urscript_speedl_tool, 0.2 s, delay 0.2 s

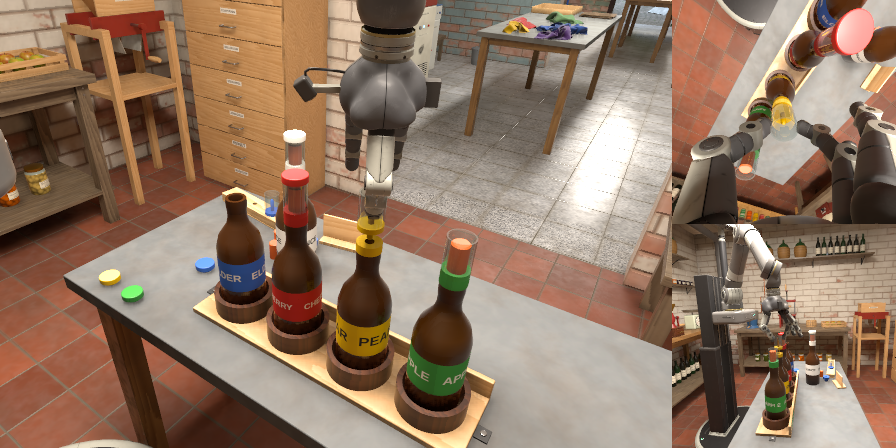R 59 284 552, 0 100 6, 4 -6 100, 30, tips 0 -28 175, 30 95 177, 0 26 177, -30 98 175. Camera 612, 2 52 85, 100 -3 0

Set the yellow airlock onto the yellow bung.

speedl(in_tool([-0.003, -0.002, 0.053, 0.00, 0.00, 0.00]), a=5)
rq_move(229)
set_thumb([0.000, 0.000, 0.000])
set_index([0.000, 0.000, 0.000])
set_middle([0.000, 0.000, 0.000])
set_ring([0.000, 0.000, 0.000])
